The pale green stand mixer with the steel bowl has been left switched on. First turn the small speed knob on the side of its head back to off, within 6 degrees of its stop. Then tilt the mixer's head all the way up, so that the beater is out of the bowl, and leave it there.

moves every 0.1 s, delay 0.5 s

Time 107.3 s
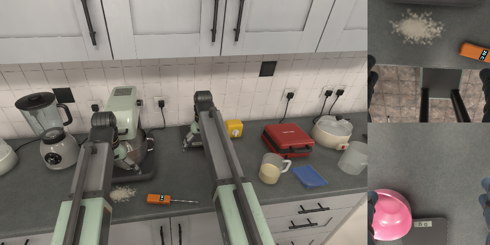C535 R518644411500600500401500485126t500425646i512574647m488574647e521588387 L438643369500600500599500515126t500575645i512426647m488426647e442588345

R500499500 L500499500
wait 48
L512497500501503503500t500496500i500505500m500505500
L526494501502506506500t500488500i500512500m500512500
L542490503504511510500t500488500i500512500m500512500
L551486506505515513500t500490500i500511500m500511500
L553482509506518515500t500493500i500511500m500511500
L551480512506519515500t500494500i500511500m500511500
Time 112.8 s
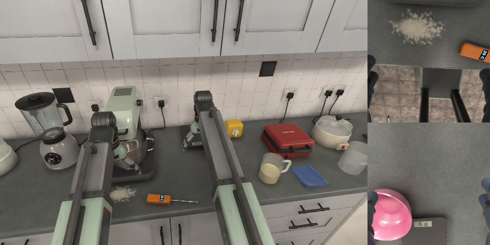C535 R518644411500600500401500485126t500425646i512574647m488574647e521588387 L438643369500600500599500515126t500575645i512426647m488426647e442588345

L545479515507520514500t500495500i500511500m500511500
L539478518507520514500t500494500i500511500m500511500
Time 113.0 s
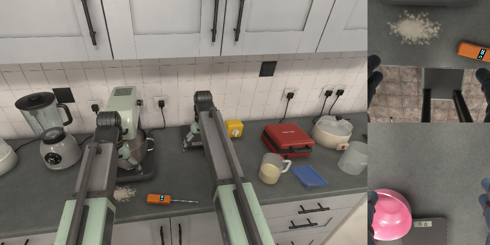C535 R518644411500600500401500485126t500425646i512574647m488574647e521588387 L442642369496600501599503511115t500567646i512435647m488435647e445588345

L532477521507520514500t500493500i500511500m500511500
L526475525507520514500t500492500i500511500m500511500
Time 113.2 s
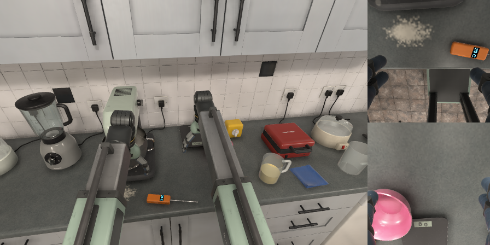C535 R518644411500600500401500485126t500425646i512574647m488574647e521588387 L450640371489599504599511503103t500561646i512441647m488441647e454587344

L520475528506521513500t500491500i500512500m500512500
L515475530506521513500t500491500i500506500m500506500
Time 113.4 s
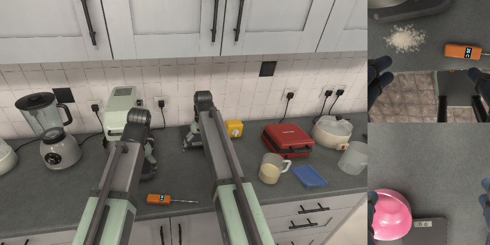C535 R518644411500600500401500485126t500425646i512574647m488574647e521588387 L458637373482598509598519493092t500558646i512448647m488448647e464585344

L510475532506521513500t500491500i500505500m500505500
L506474535507521514500t500491500i500504500m500504500
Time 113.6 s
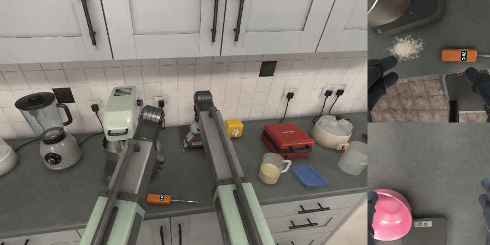C535 R518644411500600500401500485126t500425646i512574647m488574647e521588387 L464633376475596515595527483083t500554646i512454647m488454647e473583344

L501474537507521514500i500501500m500501500
L498475539506520514500t500493499i500508499m500508499
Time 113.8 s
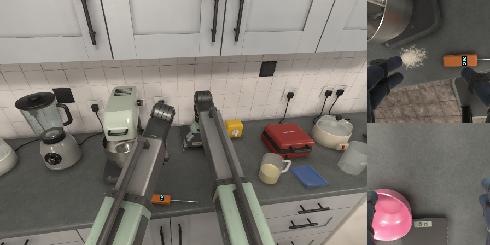C535 R518644411500600500401500485126t500425646i512574647m488574647e521588387 L468629380470593521590535474072t500549646i512461647m488461647e479582344

L495476542506520514500i500502500m500502500
L493477544506520515500t500491498i500507498m500507498
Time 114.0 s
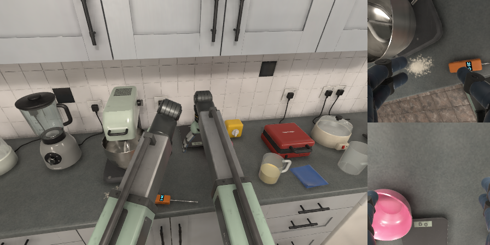C535 R518644411500600500401500485126t500425646i512574647m488574647e521588387 L470626385466590528584542465061t500544646i512465647m488465647e483580345

L490478546506520516500t500498500i500498500m500498500
L488480547506519516500
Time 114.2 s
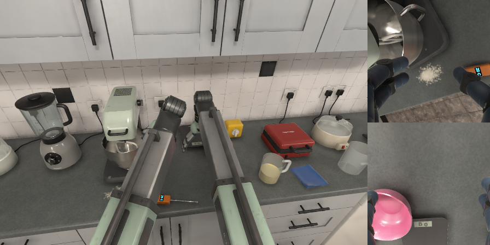C535 R518644411500600500401500485126t500425646i512574647m488574647e521588387 L471622391463586535576549457054t500539646i512467647m488467647e486578347

L487482549506518517500
L486484551506518517500
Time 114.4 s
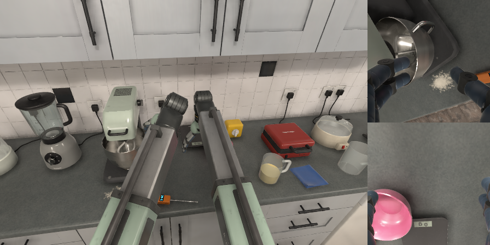C535 R518644411500600500401500485126t500425646i512574647m488574647e521588387 L470618398461582541567556451048t500535646i512470647m488470647e487576349

L487487552507517518500
L486490553507516519500
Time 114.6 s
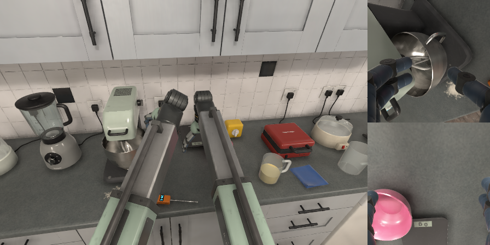C535 R518644411500600500401500485126t500425646i512574647m488574647e521588387 L469614405460578548556563446041t500531645i512472646m488472646e487575352

L488494553507515520500
L490497551507514520500
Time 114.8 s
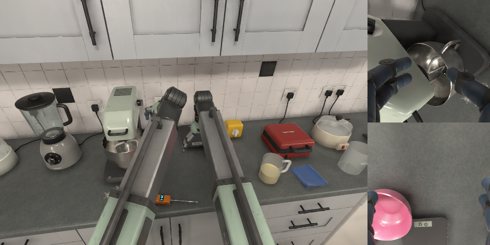C535 R518644411500600500401500485126t500425646i512574647m488574647e521588387 L467611413458573554544569442044t500531645i512470646m488470646e487575356

L493500544506511518500
L495501535505509514500
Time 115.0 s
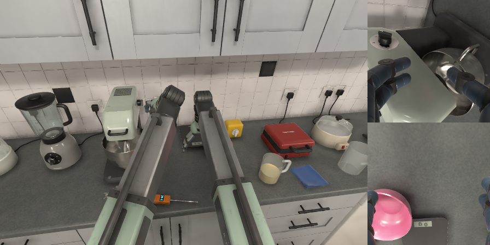C535 R518644411500600500401500485126t500425646i512574647m488574647e521588387 L465608421457567561532574441045t500532645i512469646m488469646e486575360

L497501522504505509500
L498500511502503505500
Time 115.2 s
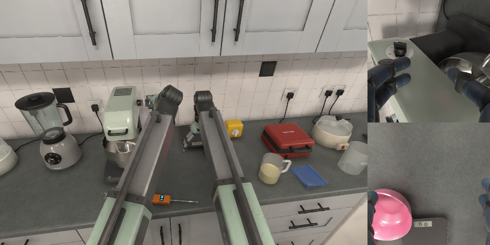C535 R518644411500600500401500485126t500425646i512574647m488574647e521588387 L462607430456560567519579441045t500532645i512469646m488469646e484577364

hold
hold
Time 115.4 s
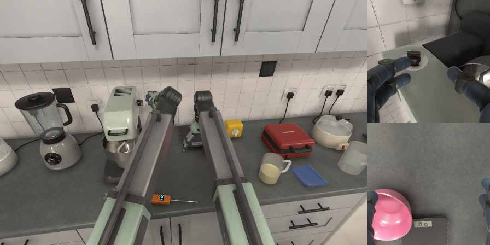C535 R518644411500600500401500485126t500425646i512574647m488574647e521588387 L461606438455553572506582443046t500532645i512469646m488469646e483580369

L500499499
hold
